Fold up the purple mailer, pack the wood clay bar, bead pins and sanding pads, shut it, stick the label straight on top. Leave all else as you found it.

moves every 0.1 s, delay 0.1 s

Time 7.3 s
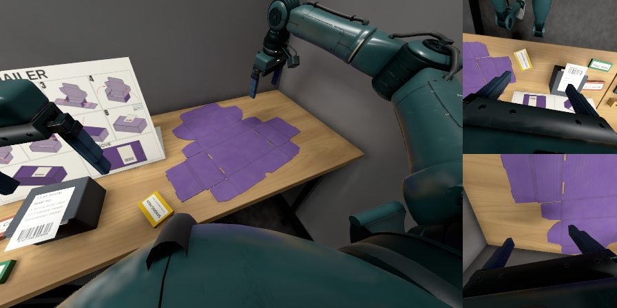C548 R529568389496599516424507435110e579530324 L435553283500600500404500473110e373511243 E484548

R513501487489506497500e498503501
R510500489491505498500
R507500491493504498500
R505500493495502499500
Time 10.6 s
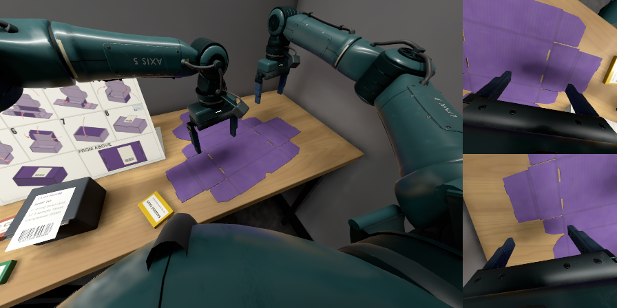C548 R533576390500600500419500442098e571535327 L488588335500600499419500442110e427521294 E484548

R496520511501500500460 L500536500
R497520509500500500460 L500524500
R498521507500500500460 L500517500
R498522506501500500460 L500515500
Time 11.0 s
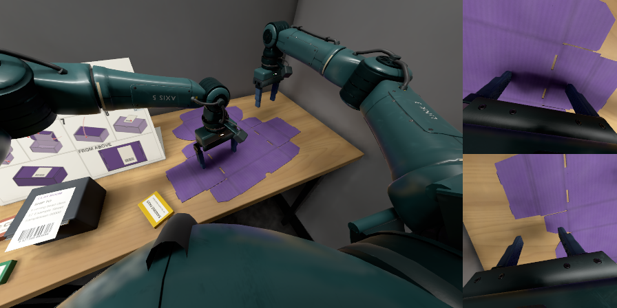C548 R531584394500600500419500442062e567539329 L489602335500600500419500442110e428527296 E484548

R499523504500500500460 L500513500
R500524503500500500460
R500525502500500500461
R500523501
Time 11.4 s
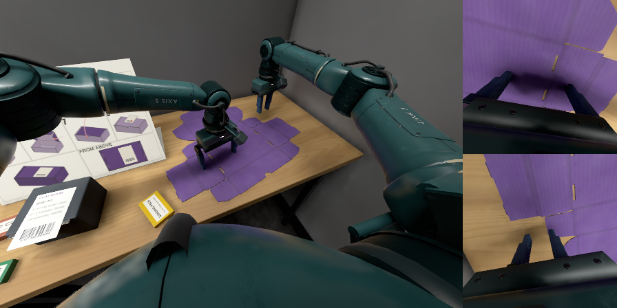C548 R531594396500600501419500442026e566543329 L489602335500600500419500442110e428527297 E484548

R500519501
R500514501
R500511501
R500510502
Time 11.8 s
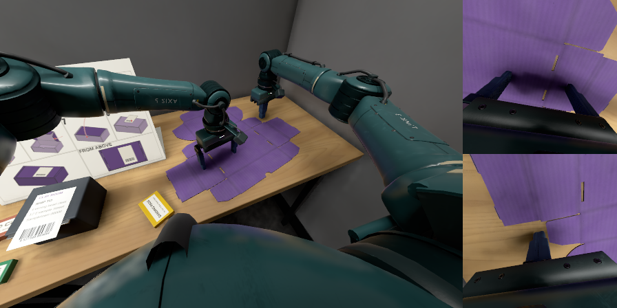C548 R531601395500600501419500442000e566547329 L489602335500600500419500442110e428527297 E484548

R500507502
hold
hold
R497503500
R494501498e500495501
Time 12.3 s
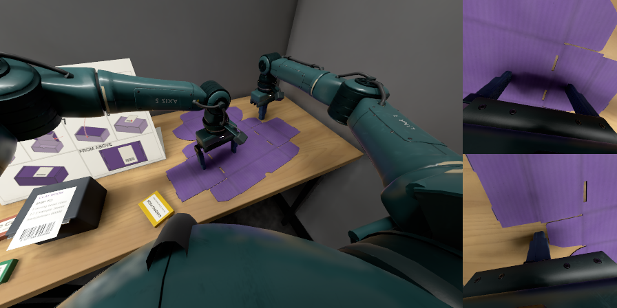C548 R531602396500600501419500442000e566547329 L489602336500600500419500442110e428527297 E484548

R491500496e500496500 Le502503501
R492499496
R494495497
R493491497499499500500
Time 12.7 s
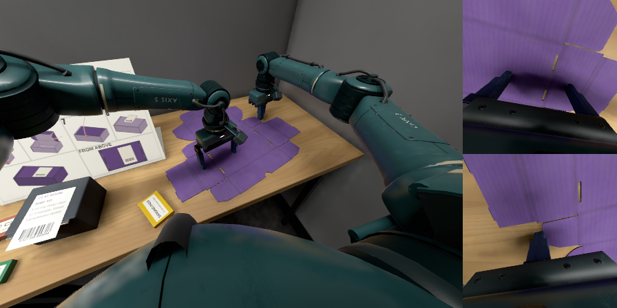C548 R529600394501600501418501442000e567545329 L488602335500600500419500442110e428526296 E484548

R492486496
R489484494
R485481491
R480482487
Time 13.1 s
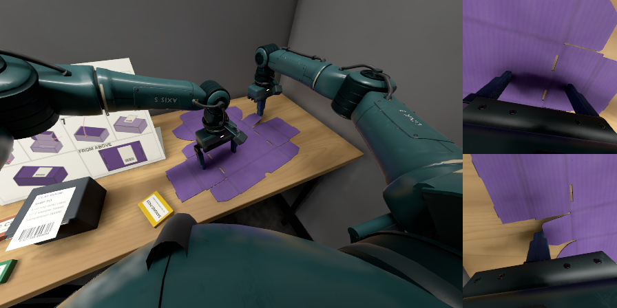C548 R527593393502600502418502442000e566542329 L488602335500600500419500441110e428526296 E484548

R473488483
R468495480
R468503479e498499500 Le500506501
R472503481
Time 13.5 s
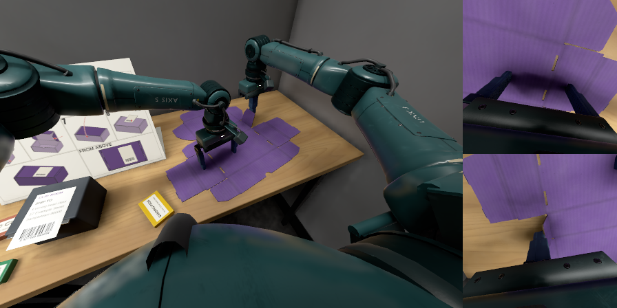C548 R516589385501600501419501441000e566540329 L489602335500600500419500442110e429526296 E484548

R474509483500500501500
R476516484
R482522488
R488522492
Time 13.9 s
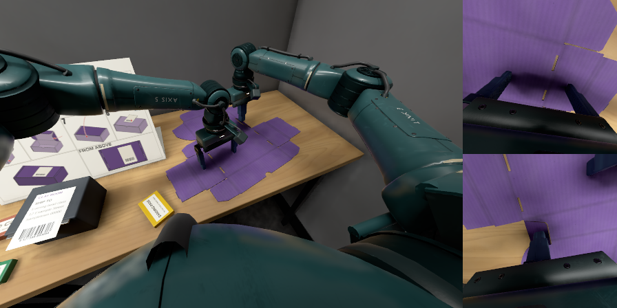C548 R506594378500600501419501442000e564543330 L489602335500600500419500442110e429526296 E484548

R494515497
R498504500
R500489501
R502475500
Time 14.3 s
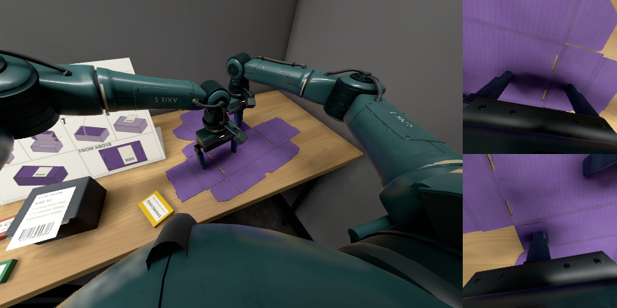C548 R505596377500600501419501441000e563544330 L489602335500600500419500442110e429526296 E484548

R511466495
R522465490e525483495
R534475485e537488491
R543487482e544494487
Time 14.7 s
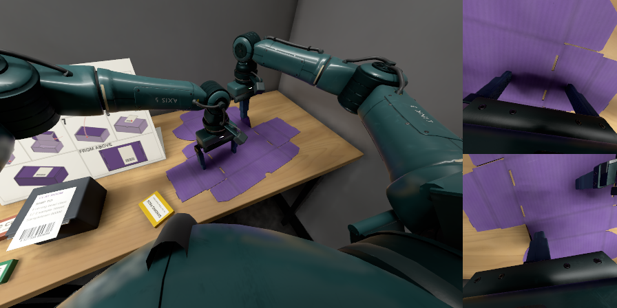C548 R513583372500600501419501441000e573539328 L489602335500600500419500442110e429526297 E484548

R549497482e547500483
R550500483e548501478
R550502483
R550502484
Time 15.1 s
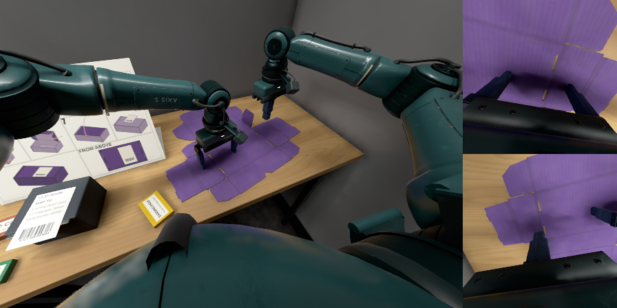C548 R534581364500600501419501441000e593538319 L489601335500600500419500442110e428526296 E484548

R550502485
R549504485499501500500
R543515486
R535529489
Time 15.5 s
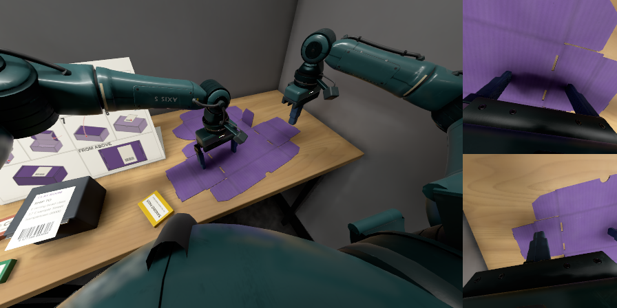C548 R554583357500600501418501442000e608540306 L488601336500600500419500442110e428526296 E484548

R521538494
R509540498
R501530501
R500519501
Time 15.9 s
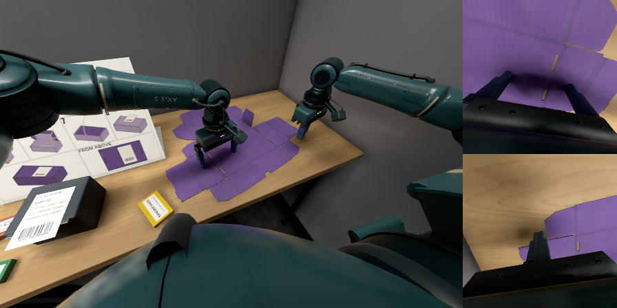C548 R559598355500600501418500442000e612544302 L489601335500600500419500442110e428526296 E484548

R500513502
R500511502e499499501
hold
hold
